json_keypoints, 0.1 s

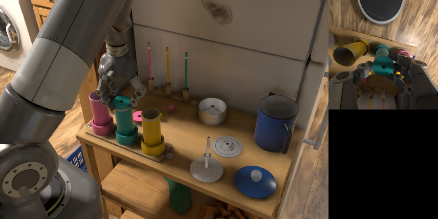R 502 196 175, -2 2 -100, -31 95 3, 52, tips 0 -38 175, 30 22 178, 0 37 178, -30 20 177. Base. Camera -95 -447 823, 61 48 -62, 60 -80 -3
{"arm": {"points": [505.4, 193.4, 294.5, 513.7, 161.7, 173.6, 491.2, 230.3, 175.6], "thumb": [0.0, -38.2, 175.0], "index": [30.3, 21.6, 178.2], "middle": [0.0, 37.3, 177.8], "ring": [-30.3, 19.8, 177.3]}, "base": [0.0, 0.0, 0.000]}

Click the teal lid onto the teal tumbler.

{"arm": {"points": [504.8, 193.1, 282.2, 510.5, 168.4, 161.5, 492.7, 222.8, 163.1], "thumb": [0.0, -11.3, 166.7], "index": [30.3, 5.1, 172.8], "middle": [0.0, 21.6, 174.6], "ring": [-30.3, 7.7, 172.8]}}
